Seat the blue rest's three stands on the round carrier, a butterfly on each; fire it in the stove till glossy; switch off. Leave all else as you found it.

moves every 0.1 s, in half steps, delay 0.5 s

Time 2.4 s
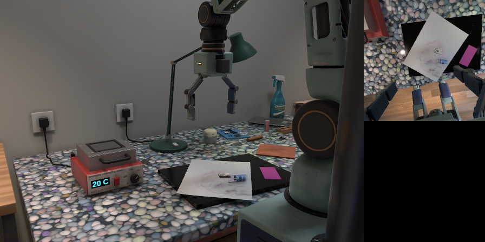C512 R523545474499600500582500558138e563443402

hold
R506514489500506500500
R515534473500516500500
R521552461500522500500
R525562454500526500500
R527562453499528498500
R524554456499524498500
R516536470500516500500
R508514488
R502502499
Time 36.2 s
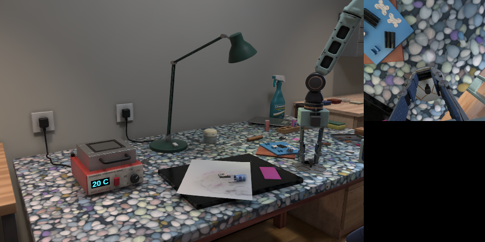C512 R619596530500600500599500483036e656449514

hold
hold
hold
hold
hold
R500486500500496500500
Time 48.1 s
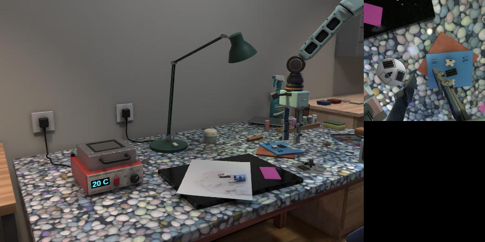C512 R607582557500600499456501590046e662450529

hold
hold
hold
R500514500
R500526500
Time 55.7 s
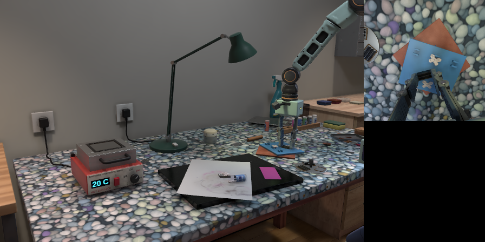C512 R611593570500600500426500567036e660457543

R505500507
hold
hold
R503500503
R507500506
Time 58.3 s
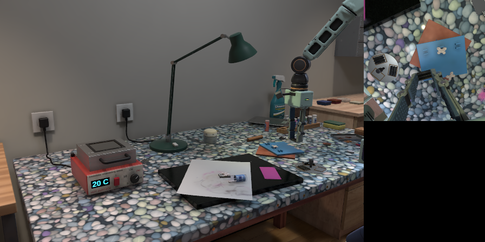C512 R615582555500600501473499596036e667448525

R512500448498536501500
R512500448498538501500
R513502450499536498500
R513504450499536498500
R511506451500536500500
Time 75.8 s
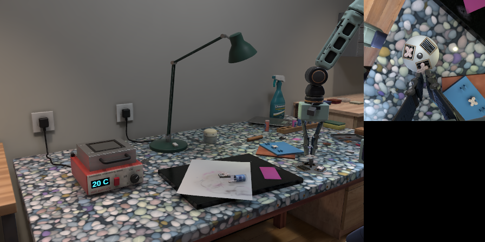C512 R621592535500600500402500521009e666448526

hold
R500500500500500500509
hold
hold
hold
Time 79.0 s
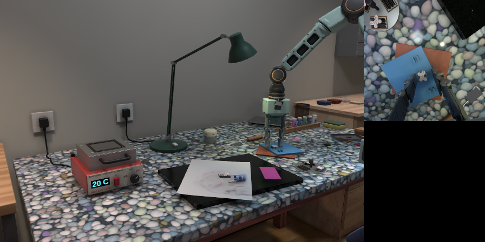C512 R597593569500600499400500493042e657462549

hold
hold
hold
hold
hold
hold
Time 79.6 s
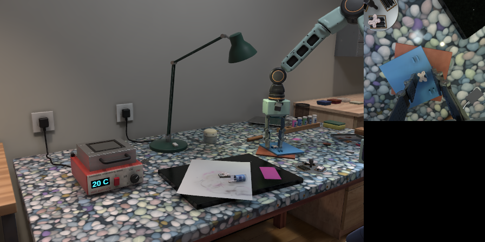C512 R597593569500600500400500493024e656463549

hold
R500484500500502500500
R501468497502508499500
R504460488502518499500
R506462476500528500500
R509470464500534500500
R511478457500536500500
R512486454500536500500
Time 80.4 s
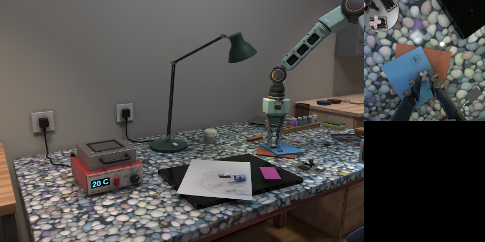C512 R597590569500600500400500495020e658461547

R513492452499536498500
R513496452499534498500
R513498452500534500500
R514500449500536500500
R513500452497534499500
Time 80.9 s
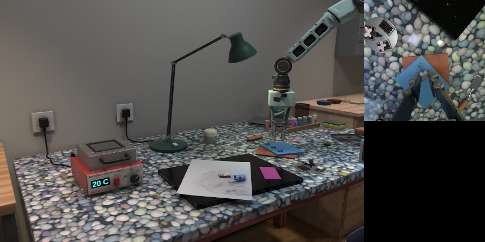C512 R599582559500600501403500526020e661454537

R513500452497534499500
R513500452500534500500
R514500449500536500500
R513502450499534498500
R513504450499534498500
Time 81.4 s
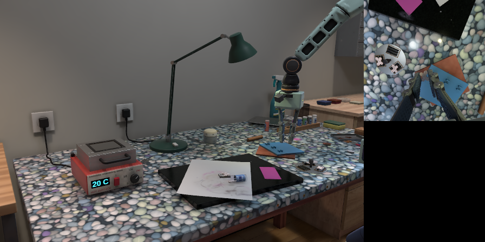C512 R603582546500600500417500556020e662450528

R513506450500536500500
R513510452500536500500
R514514454499534498500
R511520461497532499500
R508522471500526500500
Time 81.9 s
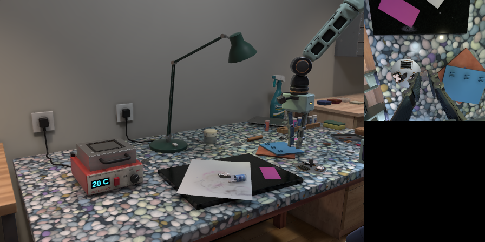C512 R606582532500600500440500580020e664447520

R504514483500516500500
hold
hold
hold
R499516498500496500500
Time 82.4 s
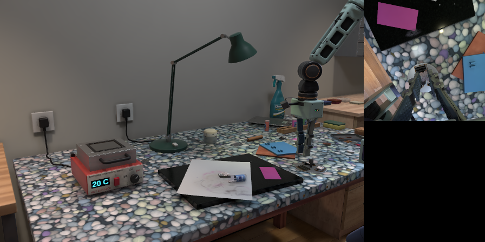C512 R610587521500600500467500594020e662447516

R497530497500492500500
R497532497500492500500
R499524496
R501518497
R500512500
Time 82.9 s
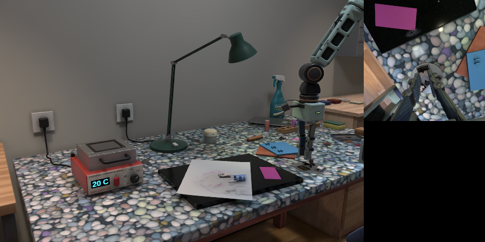C512 R610588520500600500469500595020e661448516

R501508502
hold
R500500500
hold
R500498500500500500510
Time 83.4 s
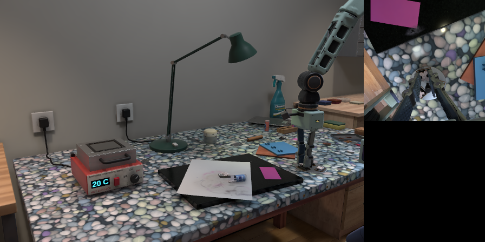C512 R609595519500600500466500594020e655450519

hold
R500500500
hold
hold
hold
R500480500500500500540
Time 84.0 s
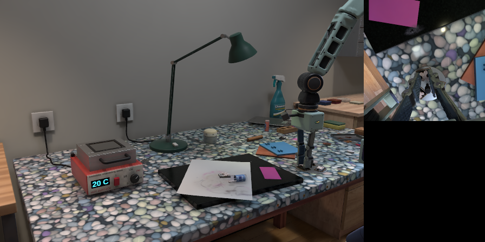C512 R609595520500600500466500594029e655450519

R499462503500504500540
R499454509503516501540
R498458518503530501540
R498466527503538501540
R495474536503540501540
R495482543503538501540
R496486545503538501540
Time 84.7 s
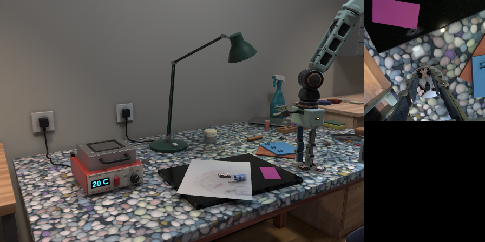C512 R609590520500600500468500595044e661448516

R496490545503538501531
R496494545503538501500
R495496547503538501500
R496498549503538503500
R497500546503536503500
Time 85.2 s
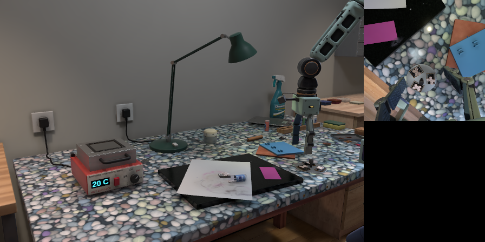C512 R608582529499600503503497600114e665446514

R497502546503536503500
R495502547503538503500
R495502547503538503500
R495504547503538503500
R497506546503538503500
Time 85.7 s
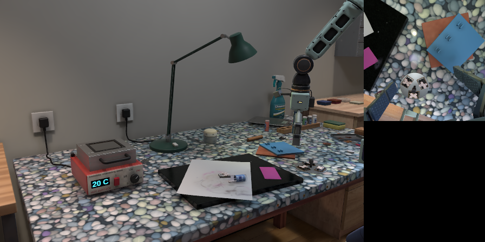C512 R607581541499600505538496592138e664447517

R496506545503538503500
R496508545502538506500
R496512545502536506500
R496514545504536505500
R496520540503538503500
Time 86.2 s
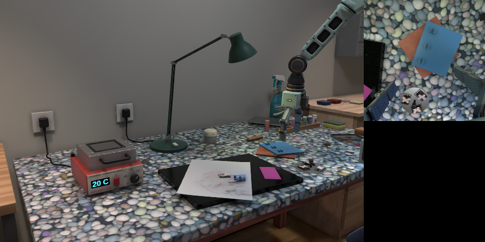C512 R606581554498600508568496573138e660449521

R496526534501536504500
R496534523501528504500
R499536509501518504500
R501522502
hold
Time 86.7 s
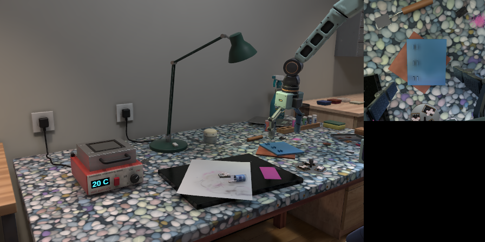C512 R605584566497599510590498544138e655452525

hold
hold
R501510502
R501522504
R502530506
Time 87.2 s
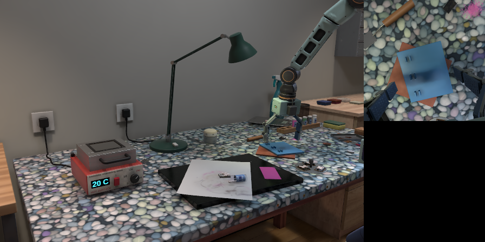C512 R605592571497599511596500527138e650455528

R501530504
R501524502
R500516500
R500508500
hold
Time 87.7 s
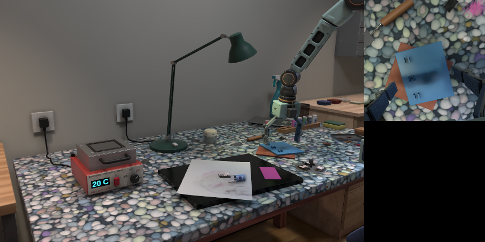C512 R605596571497599512596500527138e648456530

hold
hold
R500500500500500500481
hold
hold
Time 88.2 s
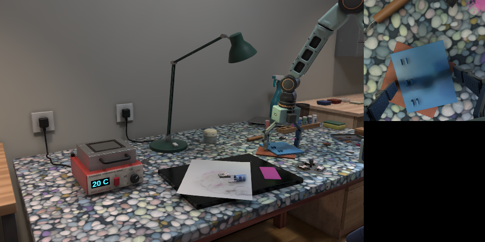C512 R605600572497599512596500527138e646458531

hold
hold
hold
R500502500500502500493
R500502500500502500504
hold
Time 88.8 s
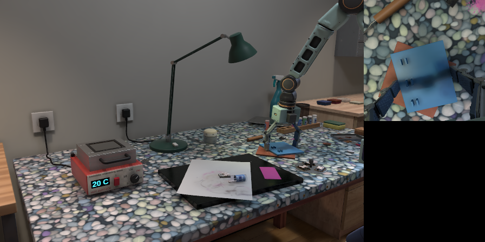C512 R605599571496599512596500527125e646458531

hold
hold
hold
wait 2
R498490501
R497478503
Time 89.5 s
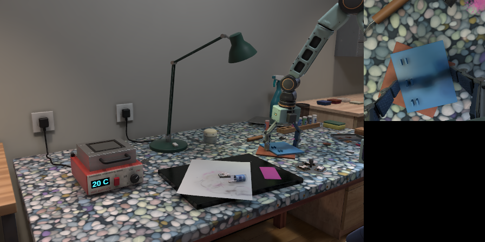C512 R605599572497599511597500526125e646458531

R490466513
R482464526
R466470550
R453482572
R448492585
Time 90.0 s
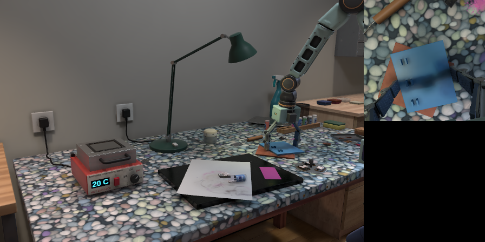C512 R605598572497599512596500526125e647457531

R446498586
R446498586
R444498587
R444498587
R444498587
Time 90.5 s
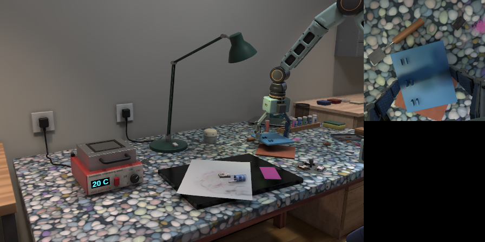C512 R595592587497599511596500526125e645462537

R444498587
R444496587
R444498587
R447502583
R457510566
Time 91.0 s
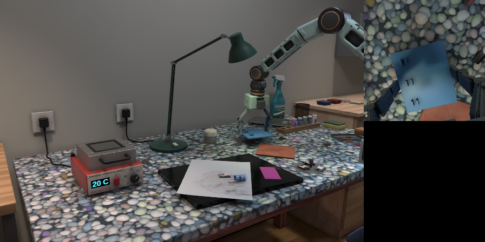C512 R580592610498599511596499526125e636477550

R470516548
R483518528
R492518512
R497510503
R500500500
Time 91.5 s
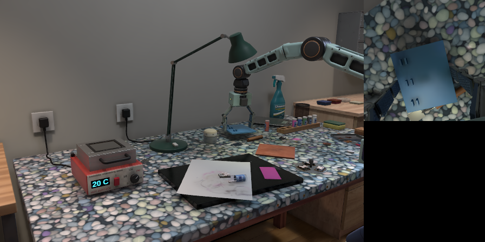C512 R567593631498599510596499527125e628504562

hold
hold
hold
hold
R500506500
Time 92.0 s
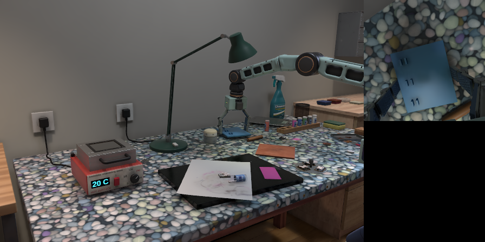C512 R565598635497599512596500527125e627512564

R500514500
R500516500
R500508500
R500502500
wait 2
R500502500500500500513
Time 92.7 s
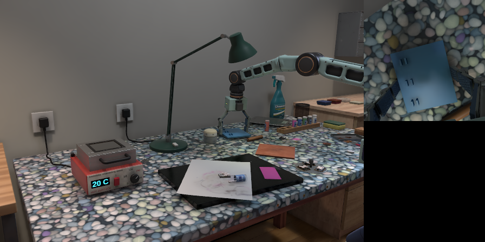C512 R565600635497599512596500527125e627513565

hold
hold
hold
hold
hold
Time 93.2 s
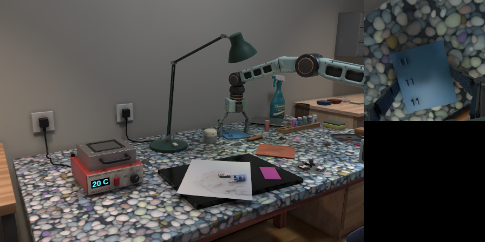C512 R564601635497599512596500527125e626514565

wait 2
R501478497
R502454493500498500500
R509430484499488498500
R519422471499476496500
R532428455499470496500
R543442440498466494500
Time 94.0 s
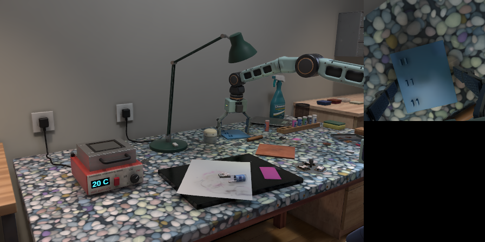C512 R565601635497599512596500527138e627513564

R551460433498464494500
R556470429498464494500
R558480423496464495500
R559486421496464495500
R562490422496466495500
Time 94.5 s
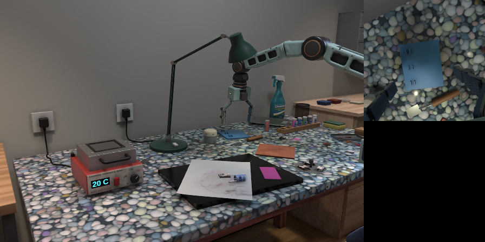C512 R570583627497599511590498544138e633488558

R560490423496466495500
R559490425496466495500
R561490425496464495500
R557490422496464495500
R553490421496466495500
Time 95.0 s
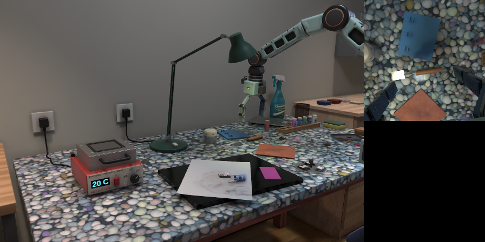C512 R587576605497600509567495574138e647466547

R549490418496466495500
R544492416497464497500
R541494413495464498500
R534494411495466498500
R529494409497466497500
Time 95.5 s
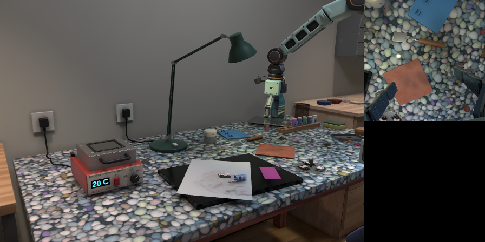C512 R601573586498600506542495591138e660453535

R524494407497464497500
R517494407496464495500
R513496407495466498500
R509498415495470498500
R508498428497474497500
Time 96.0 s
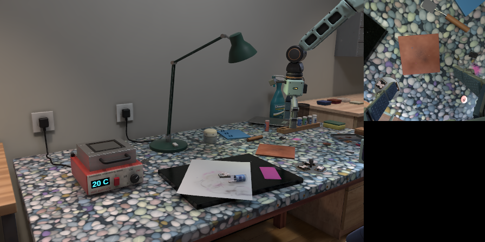C512 R612572562498600504509497600138e671446520

R505498459497484499500
R501500487
hold
hold
hold
